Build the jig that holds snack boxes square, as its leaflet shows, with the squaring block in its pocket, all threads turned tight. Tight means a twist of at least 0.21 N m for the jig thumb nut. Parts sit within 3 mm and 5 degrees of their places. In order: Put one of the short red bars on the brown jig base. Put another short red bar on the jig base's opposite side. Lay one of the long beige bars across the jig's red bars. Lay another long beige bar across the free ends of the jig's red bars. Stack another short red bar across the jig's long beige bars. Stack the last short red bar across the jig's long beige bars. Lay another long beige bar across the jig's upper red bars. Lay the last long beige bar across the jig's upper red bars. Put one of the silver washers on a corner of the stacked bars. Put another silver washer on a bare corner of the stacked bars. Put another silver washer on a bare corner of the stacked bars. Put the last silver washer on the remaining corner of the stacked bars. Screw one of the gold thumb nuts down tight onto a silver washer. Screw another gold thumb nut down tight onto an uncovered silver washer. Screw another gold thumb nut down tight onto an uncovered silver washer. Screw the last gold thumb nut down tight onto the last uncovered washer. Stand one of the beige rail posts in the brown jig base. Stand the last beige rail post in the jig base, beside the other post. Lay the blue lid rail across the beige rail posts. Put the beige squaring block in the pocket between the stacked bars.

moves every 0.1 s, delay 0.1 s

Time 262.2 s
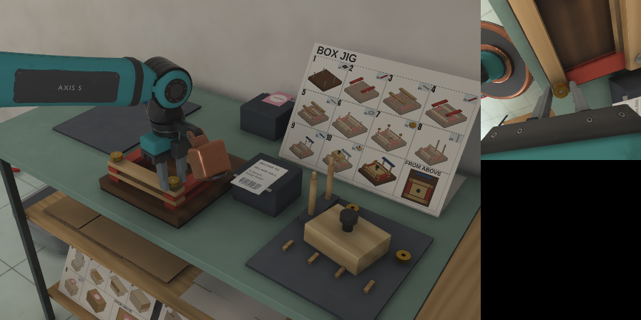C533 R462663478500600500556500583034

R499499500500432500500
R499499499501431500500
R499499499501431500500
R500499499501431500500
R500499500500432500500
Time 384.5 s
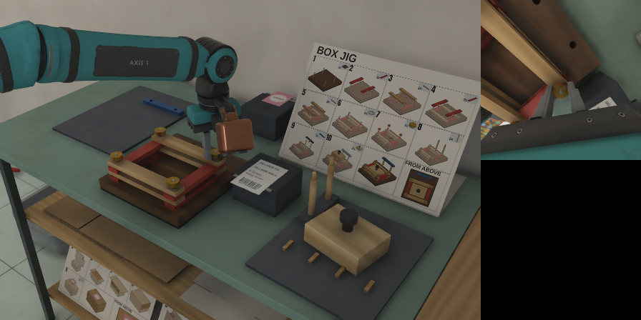C533 R483664506500600500592500540027

R499499500500508500500
R499499500500516500500
R499499500500521500500
R499499499500523500500
R499499499500523500500
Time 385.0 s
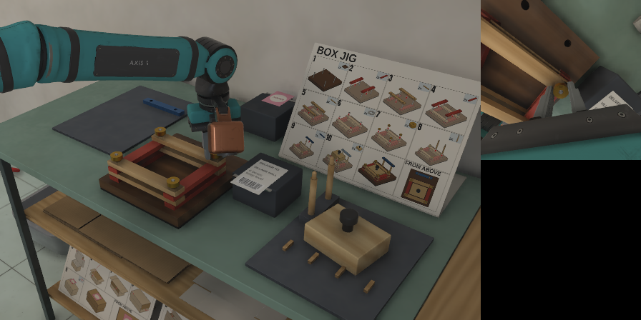C533 R483664507500600500598500520028

R499499499500521500500
R499499500500515500500
hold
hold
hold
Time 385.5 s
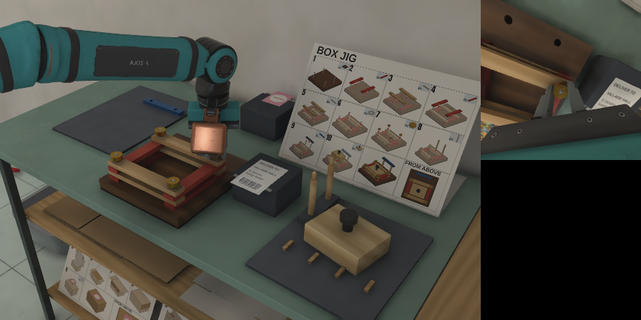C533 R483664506500600500600500499026

hold
R499499500500505500500
R499499500500511500500
R499499499500515500500
R499499499500516500500
R499498499500516500500
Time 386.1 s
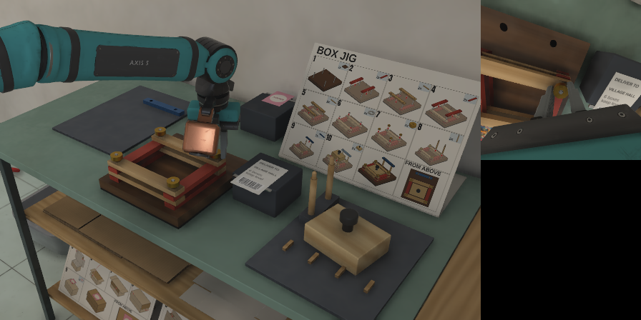C533 R484664506500600500599500485026

R499498500500516500500
R499498500500513500500
hold
hold
hold
